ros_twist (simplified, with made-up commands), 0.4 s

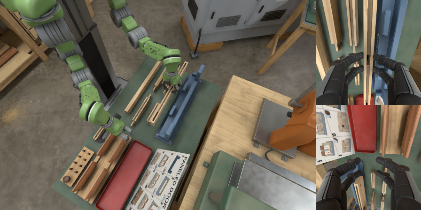R 480 -381 181, 34 8 -94, -94 4 -34, 35, tips 18 -25 147, 18 26 147, -18 26 147, -18 -26 147. L 560 -17 148, 9 1 -100, 100 0 9, 15, tips 18 15 145, 18 -16 145, -18 -16 145, -18 15 145. Base. Camera 712 -497 972, -19 38 -91, 88 47 1

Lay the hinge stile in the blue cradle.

right_twist: {linear: {x: 0.000, y: 0.000, z: 0.000}, angular: {x: 0.00, y: 0.00, z: 0.00}}
right_gripper: {position: 0.035}
right_thumb: {thumb_x: 0.000, thumb_y: 0.000, thumb_z: 0.000}
right_index: {index_x: 0.000, index_y: 0.000, index_z: 0.000}
right_middle: {middle_x: 0.000, middle_y: 0.000, middle_z: 0.000}
right_ring: {ring_x: 0.000, ring_y: 0.000, ring_z: 0.000}
left_twist: {linear: {x: 0.152, y: -0.007, z: -0.025}, angular: {x: -0.03, y: 0.05, z: 0.00}}
left_gripper: {position: 0.001}
left_thumb: {thumb_x: 0.000, thumb_y: 0.000, thumb_z: 0.000}
left_index: {index_x: 0.000, index_y: 0.000, index_z: 0.000}
left_middle: {middle_x: 0.000, middle_y: 0.000, middle_z: 0.000}
left_ring: {ring_x: 0.000, ring_y: 0.000, ring_z: 0.000}
cmd_vel: {linear: {x: 0.000, y: 0.000}, angular: {z: 0.000}}
